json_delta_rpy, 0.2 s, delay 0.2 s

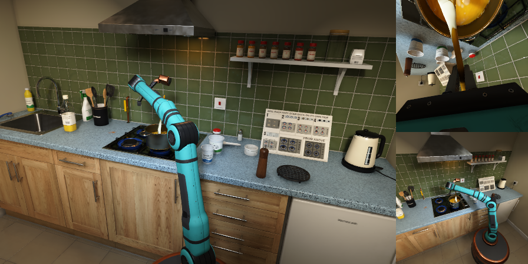R 424 572 293, 63 -34 -69, 43 90 -5, 13. Base. Camera -687 -525 720, 75 56 -36, 60 -80 3

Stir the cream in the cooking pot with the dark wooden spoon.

{"arm": {"position": {"x": 19.0, "y": -6.8, "z": 2.6}, "rotation": {"roll": -0.9, "pitch": -3.2, "yaw": -0.2}, "grip": 0.00}}
